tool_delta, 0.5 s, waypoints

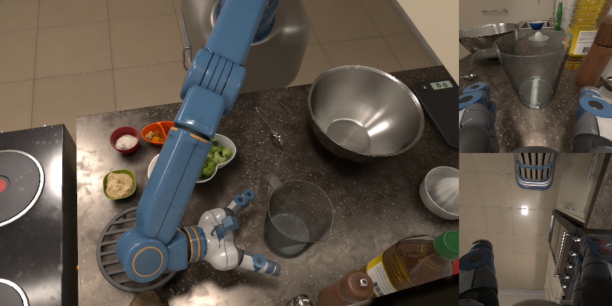R -352 491 814, 0 100 0, 22 0 -98, 115, tips 0 -72 116, 15 70 117, -15 70 117. L 83 658 233, 89 34 30, 32 0 -95, 115, tips 0 72 116, 15 -71 117, -15 -71 117. Camera 752, 4 85 53, 100 -5 0

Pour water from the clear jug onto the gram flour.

R500500500500500500500 L506498546500500500500i500500500m500500500
